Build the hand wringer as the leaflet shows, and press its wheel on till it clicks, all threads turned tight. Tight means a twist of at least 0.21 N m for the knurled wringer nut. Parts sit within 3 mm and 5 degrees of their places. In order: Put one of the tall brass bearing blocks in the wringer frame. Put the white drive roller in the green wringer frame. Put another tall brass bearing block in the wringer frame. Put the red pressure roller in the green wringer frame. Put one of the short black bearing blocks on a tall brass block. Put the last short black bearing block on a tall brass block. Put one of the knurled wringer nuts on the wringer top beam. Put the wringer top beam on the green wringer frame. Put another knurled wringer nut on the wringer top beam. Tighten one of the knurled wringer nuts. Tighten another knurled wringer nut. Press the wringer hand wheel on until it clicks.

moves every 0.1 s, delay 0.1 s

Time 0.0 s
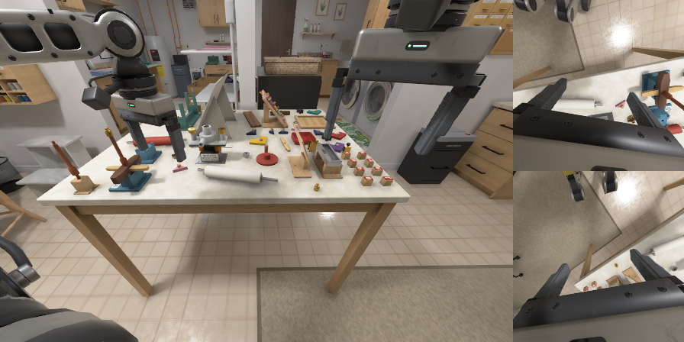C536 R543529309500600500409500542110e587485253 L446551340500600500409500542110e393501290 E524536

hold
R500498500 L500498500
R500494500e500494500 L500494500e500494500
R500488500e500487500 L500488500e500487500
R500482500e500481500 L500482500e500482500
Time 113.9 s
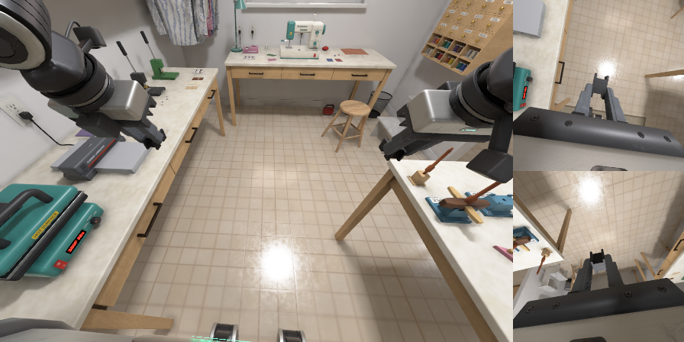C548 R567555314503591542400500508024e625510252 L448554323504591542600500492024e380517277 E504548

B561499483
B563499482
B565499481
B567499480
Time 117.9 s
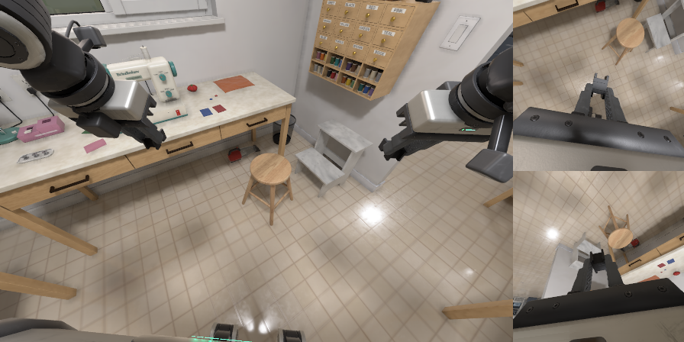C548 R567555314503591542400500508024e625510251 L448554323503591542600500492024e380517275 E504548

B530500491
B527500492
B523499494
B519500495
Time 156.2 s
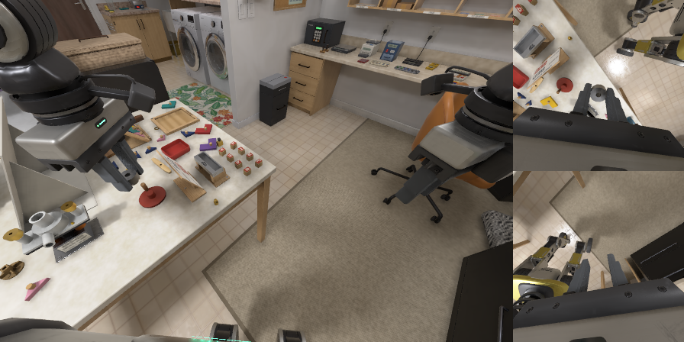C548 R565560292500600500594500535033e625511252 L446560300501600500492500400027e380516273 E504548

R501500500 B520499456
L501500501 B524499449
B527499442
B530498435
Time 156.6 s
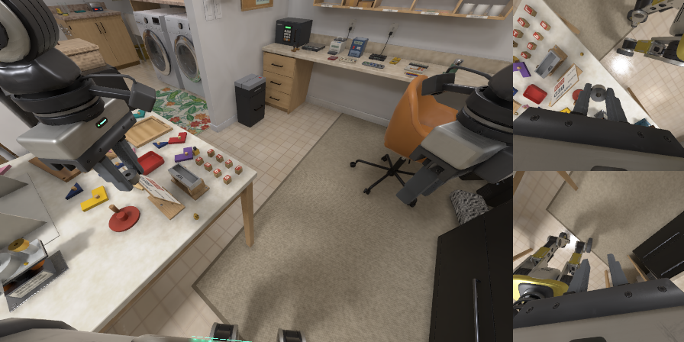C548 R565560292500600500594500535033e625511252 L446560300501600500492500400027e380516273 E504548

B532498430
L501499500 B534498426
B536497422
B537497420
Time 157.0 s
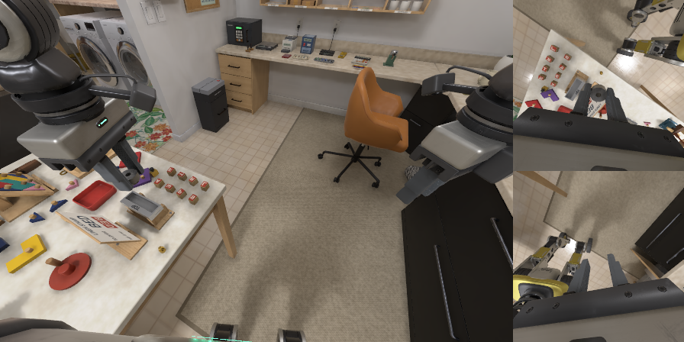C548 R565560292500600500594500535033e625511252 L446559300501600500492500400027e380516273 E504548

R501501500 L501500501 B538497419
B538497419
B537497419
B536498421
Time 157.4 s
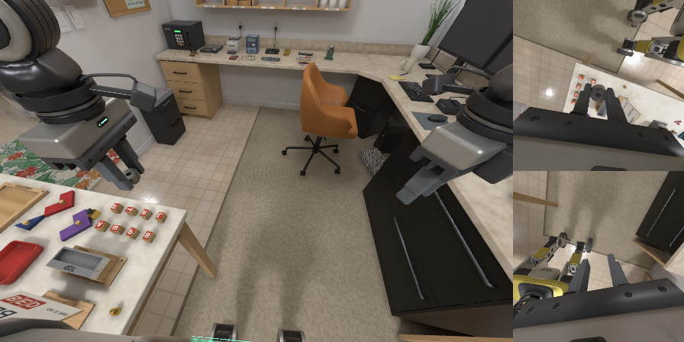C548 R565560292500600500594500535033e625511251 L446560301500600500492500400027e380516273 E504548

B535498424
B533498429
B531498434
B528498439
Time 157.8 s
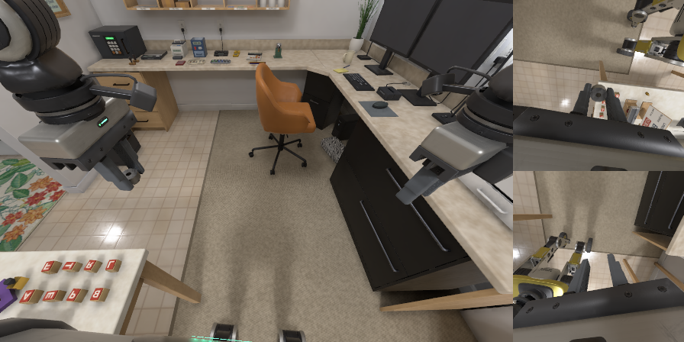C548 R565560292500600500594500535033e625511251 L446560301500600500492500400027e380516273 E504548

B525498445
B522499453
B518500461
L499500499 B514500470
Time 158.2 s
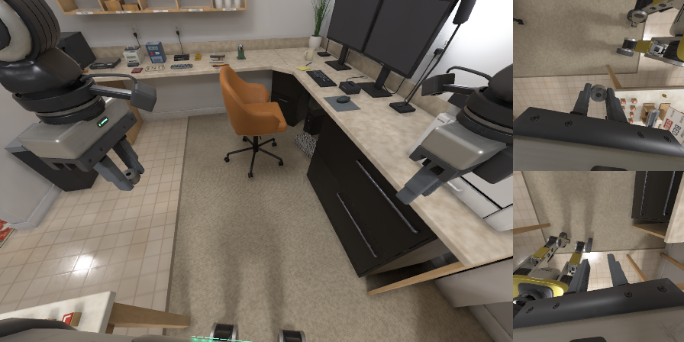C548 R565560292500600500594500535033e625511251 L446560301500600500492500400027e380516273 E504548

B510500479
B505500488
R499500501 L499499499
B502500502
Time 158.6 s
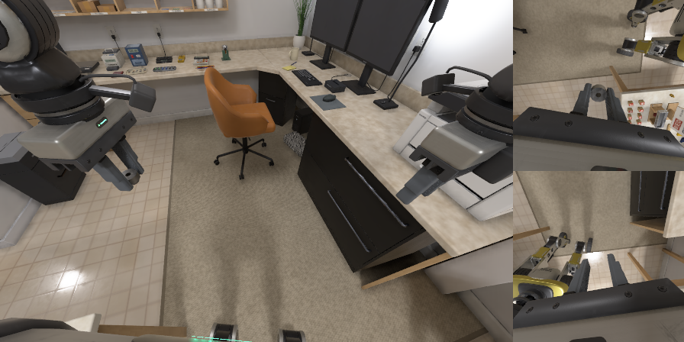C548 R565560292500600500594500535033e624511252 L446559300500600500492500400027e380516272 E504548

B506500507
R500500501 B510500510
B513500513
B517500516
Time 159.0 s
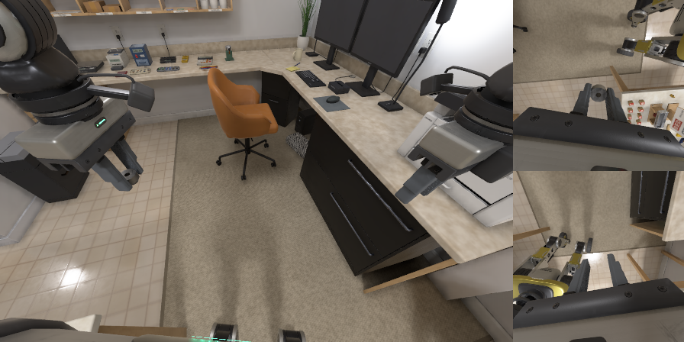C548 R565560292500600500594500535033e624511252 L446559300500600500492500400027e380516272 E504548

B520500520
B523500523
B526501526
B530501529
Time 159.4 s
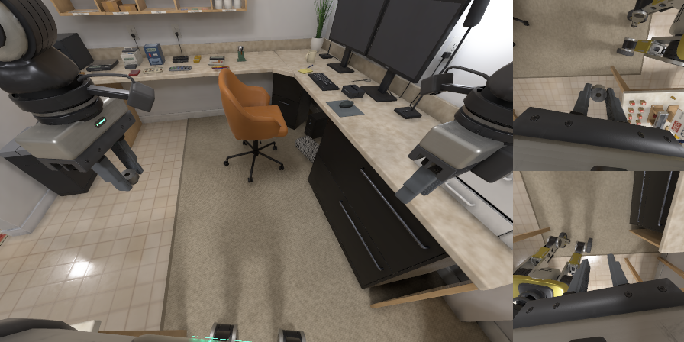C548 R565560292500600500594500535033e624511252 L446559300500600500492500400027e380516273 E504548

B533501533
B536501536
B538502539
B541502542
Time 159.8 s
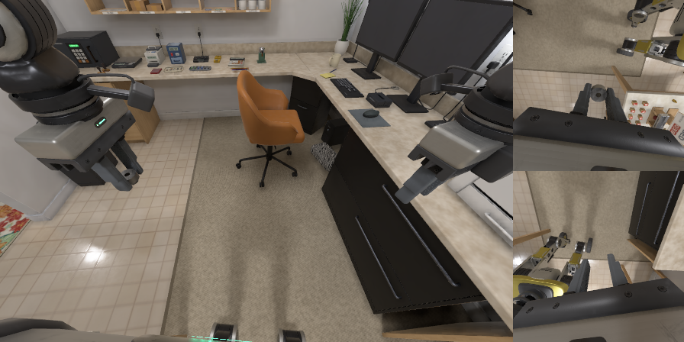C548 R565560292500600500594500535033e624511252 L446559300500600500492500400027e380516272 E504548

B544502545
B547502548
L500500500 B550502551
B553502553
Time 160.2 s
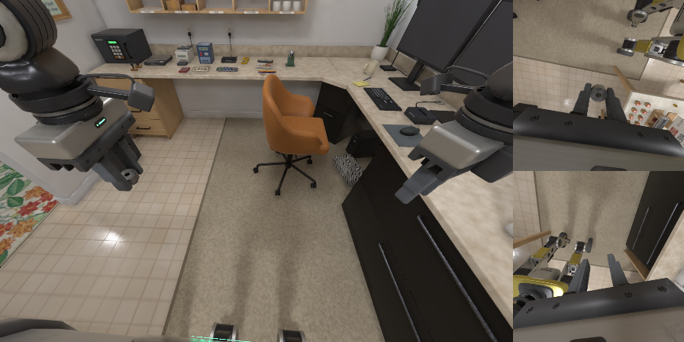C548 R565560292500600500594500535033e624511252 L446559300500600500492500400027e380516272 E504548

R499500501 B555503555
B557503558
B560503560
L499500500 B562503562
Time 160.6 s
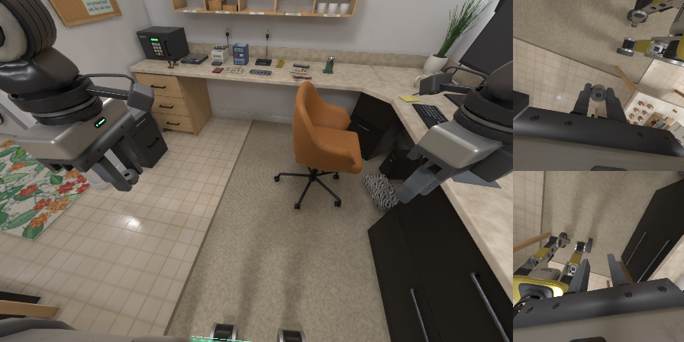C548 R565560292500600500594500535033e624511252 L446559300501600500492500400027e380516272 E504548

B563504564
B565504567
B567505568
B569505570
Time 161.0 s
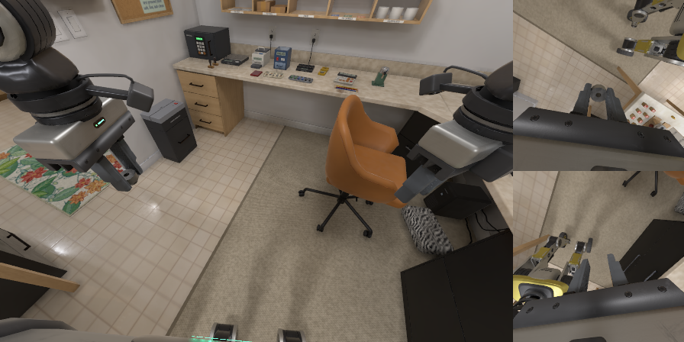C548 R565560292500600500594500535033e624511252 L445559300500600500492500400027e379516272 E504548

B570505571
B572504572
B573504573
B574505575
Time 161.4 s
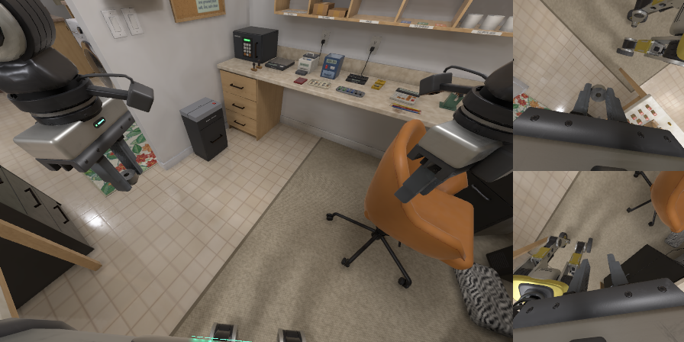C548 R565560292500600500594500535033e624511252 L445559300500600500492500400027e379516272 E504548

B574506576
B575506576
B576505576
B576505577
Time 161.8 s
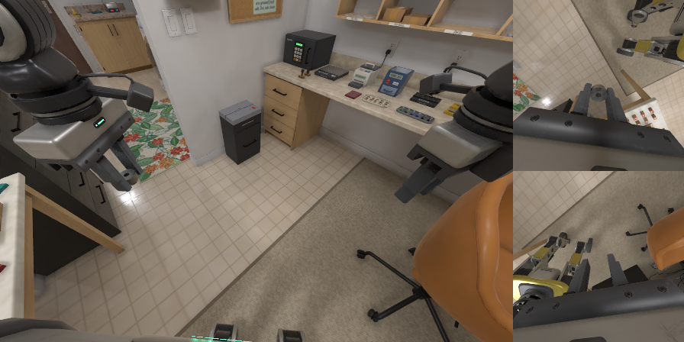C548 R565560292500600500594500535033e624511252 L445559300501600500492500400027e380516272 E504548

B576505578
B576506578
B576506577
B576505577
